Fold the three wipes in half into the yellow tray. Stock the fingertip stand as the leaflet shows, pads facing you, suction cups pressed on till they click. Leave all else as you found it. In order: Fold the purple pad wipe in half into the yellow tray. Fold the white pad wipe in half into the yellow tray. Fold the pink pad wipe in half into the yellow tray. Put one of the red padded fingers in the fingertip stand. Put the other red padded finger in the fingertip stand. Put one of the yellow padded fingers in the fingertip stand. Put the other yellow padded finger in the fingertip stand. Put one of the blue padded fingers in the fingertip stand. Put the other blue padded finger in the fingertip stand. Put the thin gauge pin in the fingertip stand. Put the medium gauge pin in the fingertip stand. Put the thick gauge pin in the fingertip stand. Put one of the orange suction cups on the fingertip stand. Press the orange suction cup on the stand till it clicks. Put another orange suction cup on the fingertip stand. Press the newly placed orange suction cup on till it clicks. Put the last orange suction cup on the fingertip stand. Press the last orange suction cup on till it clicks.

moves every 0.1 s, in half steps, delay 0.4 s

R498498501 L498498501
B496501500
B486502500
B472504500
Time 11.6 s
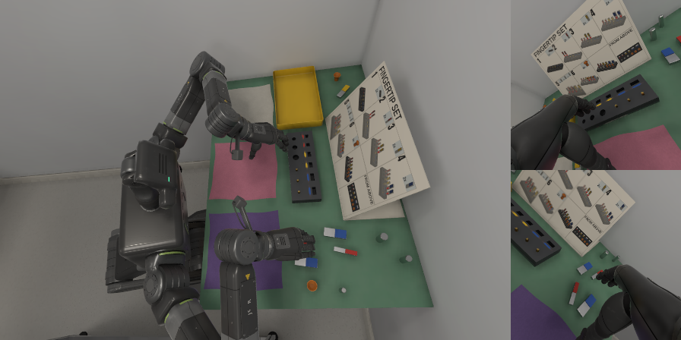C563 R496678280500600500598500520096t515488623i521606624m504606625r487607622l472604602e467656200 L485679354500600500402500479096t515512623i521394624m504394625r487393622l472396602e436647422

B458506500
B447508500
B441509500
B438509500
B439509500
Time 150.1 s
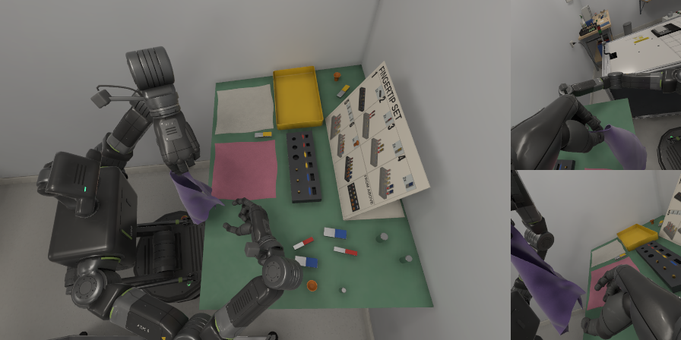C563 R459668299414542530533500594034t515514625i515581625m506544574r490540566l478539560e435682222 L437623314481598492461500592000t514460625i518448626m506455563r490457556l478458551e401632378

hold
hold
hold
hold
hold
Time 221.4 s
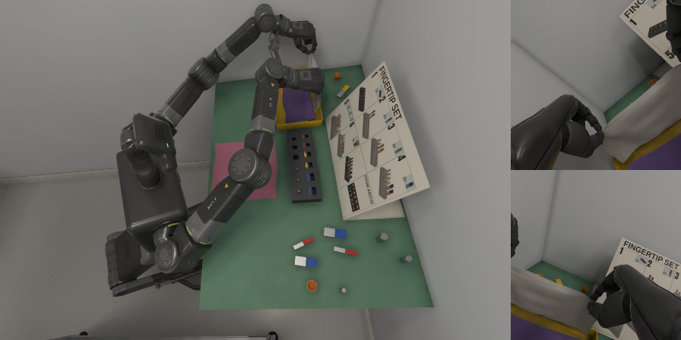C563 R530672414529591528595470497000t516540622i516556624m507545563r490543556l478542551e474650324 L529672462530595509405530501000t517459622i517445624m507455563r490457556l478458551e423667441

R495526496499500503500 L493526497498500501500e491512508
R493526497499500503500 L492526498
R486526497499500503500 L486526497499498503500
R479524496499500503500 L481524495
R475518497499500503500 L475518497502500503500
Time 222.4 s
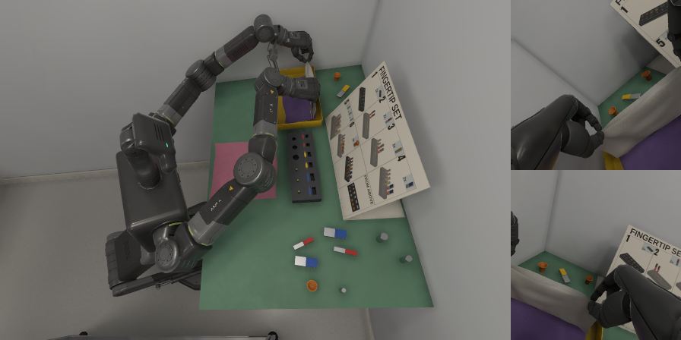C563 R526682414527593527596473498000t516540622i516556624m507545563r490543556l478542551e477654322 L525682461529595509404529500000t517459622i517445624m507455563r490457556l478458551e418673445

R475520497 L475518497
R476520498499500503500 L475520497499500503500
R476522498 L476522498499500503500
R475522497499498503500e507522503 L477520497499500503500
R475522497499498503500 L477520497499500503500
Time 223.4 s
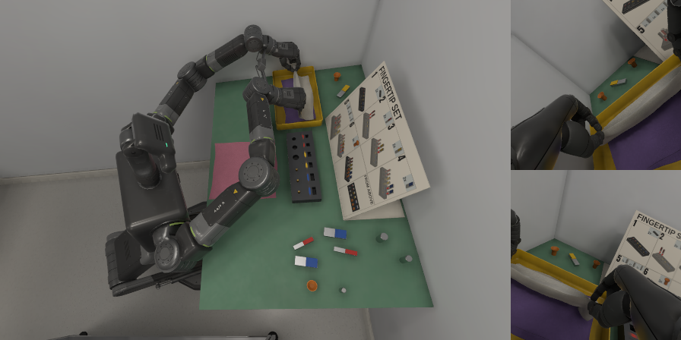C563 R514692414522594526597477499000t516540622i516556624m507545563r490543556l478542551e480658321 L513692461524597509403524500000t517459622i517445624m507455563r490457556l478458551e405679452

R486518497 L485518498
R486516497 L487516498
R487514498 L489514497
R489514497499498503500 L489512497e489500504
R489512497 L489510497501500502500
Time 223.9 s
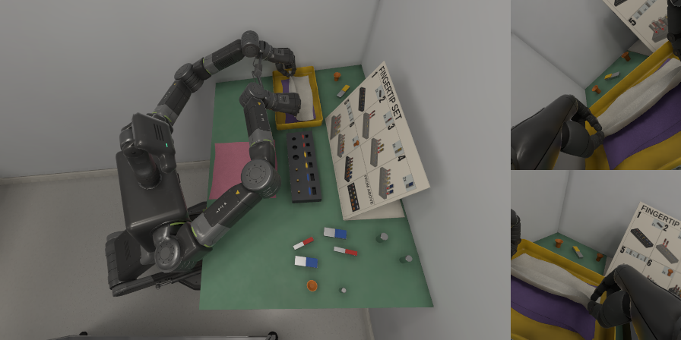C563 R509698413521594527598479499000t516540622i516556624m507545563r490543556l478542551e480661321 L508698461522597509402522500000t517459622i517445624m507455563r490457556l478458551e401682454

R491508496 L492506498
R492504498 L492506495
R495504499 L493504497
R496502498
hold
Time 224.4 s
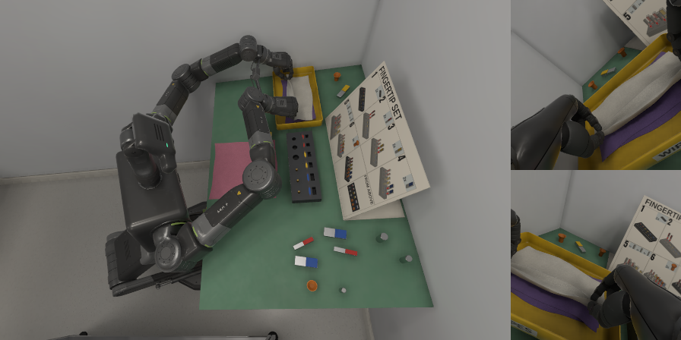C563 R506702413519595526598480500000t516540622i516556624m507545563r490543556l478542551e481663321 L506702461522597509402522500000t517459622i517445624m507455563r490457556l478458551e397683455

hold
hold
hold
Rt501510496i502490496 Lt500491497i501513495
Rt500501499i501498499m500499503r500499502l501499502 Lt499500499i500503498m500501503r500501502l501501502
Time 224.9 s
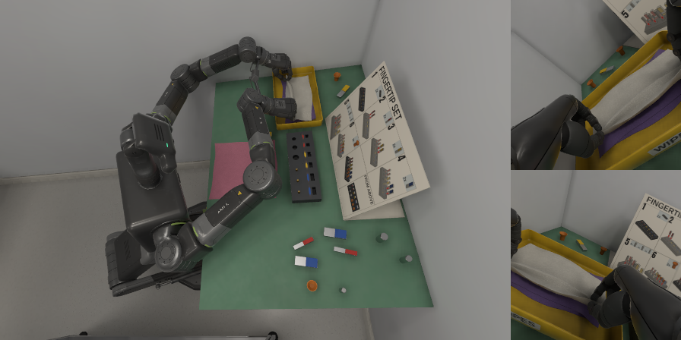C563 R505704413519595526598480500000t516540622i516556624m507545563r490543556l478542551e481663321 L505703461521597509402521500000t517459622i517445624m507455563r490457556l478458551e396683456

Rt499488501i499510501m500499507r500499504l501499503 L498498497t499512502i499490501m500501508r500502507l501502506
Rt499482502i499516502m500499510r500498508l500498504 Lt499518502i499484501m500501506r500502505
Rt499484502i498515502l500499503 Li498484502r500501503
Ri499507501m500500504r500499505 Li499492500m500500502r500500502l500500502
Rl500500502 Lr500500502
Lm500500502r500500502l500500502
Rl500500502 Lm500500502r500500502
Lm499500502r500500502
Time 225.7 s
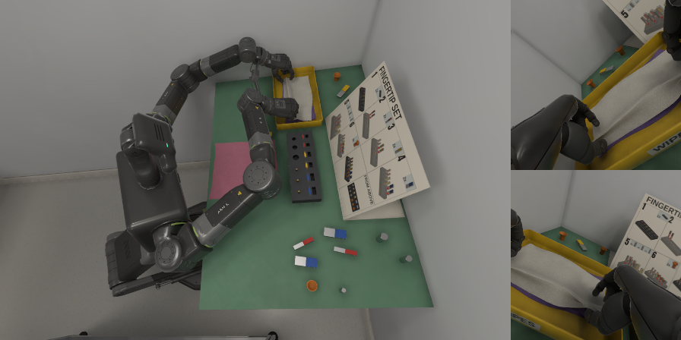C563 R505703413519595526598480500017t515525624i515570626m507543573r490540564l478540556e481663321 L504704461521597509402521500016t515475624i515431625m507457570r490460562l479460557e396683456

Rl501500501 Lm499500502
Rt500501500l501500501
hold
Rl500499501
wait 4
R496486498 L498486497
R495474496 L496472498
R494460494 L494458494
R493454488e495474496 L494452490
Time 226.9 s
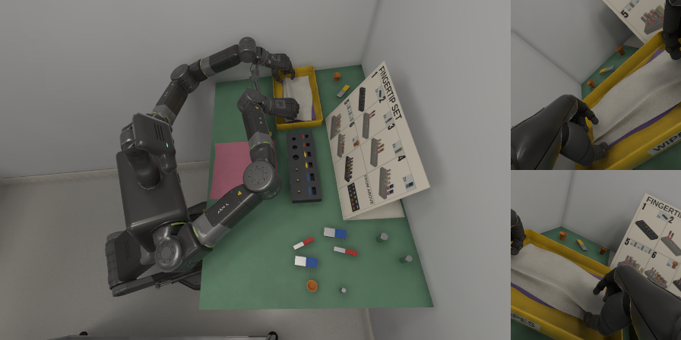C563 R505703413519595526598480500020t515522624i515572626m507543574r490540566l479539560e481663321 L504704461521597509402521500021t515478624i515428625m506457574r490460566l479460559e396683456

R493446481e498470489 L493446481
R493442472e501466483 L493442472
R492442463 L492440463
R493444460 L492444458499500503500
R494462471 L493460469
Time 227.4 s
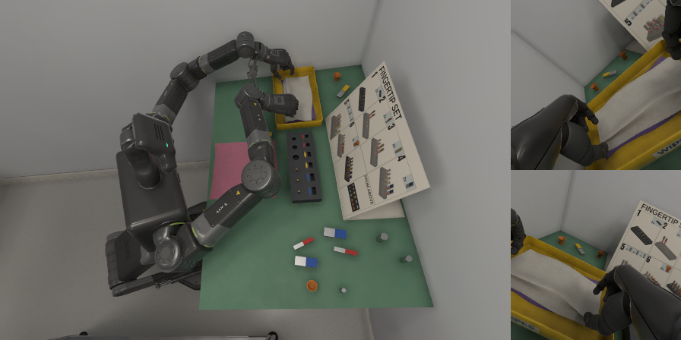C563 R504696412519594526598480500020t515522624i515572626m507543574r490540566l479539560e481660320 L504696460521597509402521500021t515478624i515428625m506457574r490460566l479460559e396681455

R496482486
hold
hold
hold
R496498477499500503500t500495500i500504500 L496498477t500506500i500494500
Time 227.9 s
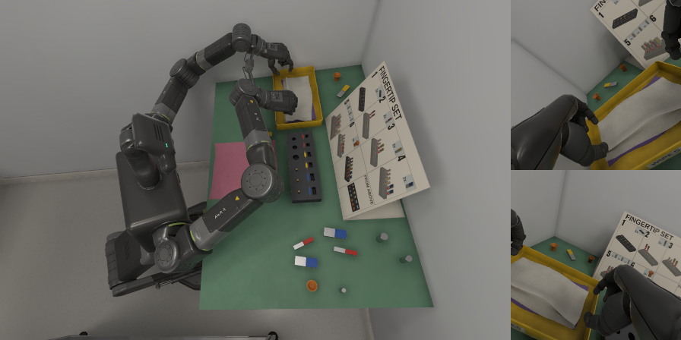C563 R503685405519594527598480500020t515522624i515572626m507543574r490540566l479539560e482653314 L502685453520598509402520500021t515478624i515428625m506457574r490460566l479460559e399676455

R490500457499500505500t500490500i500510500 L492498458499498503500t500510500i500491500
R489502439497500507500 L487500440499500505500
R487502431497498507500 L487500431497500507500
R484504423495498508500e525498441 L486504422495500508500
R483504417495498508500e523496437 L485504416495500508500
